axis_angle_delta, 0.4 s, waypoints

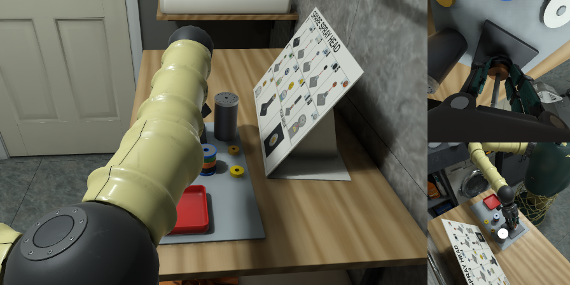R 644 235 72, -8 39 -92, -98 -20 0, 40. Camera 644 -502 540, 8 80 -59, 100 -9 2

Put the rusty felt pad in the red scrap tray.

position: -0.1 -0.7 11.5; rotation: -0.46 -0.87 -0.15 0.5; gripper: 3.4
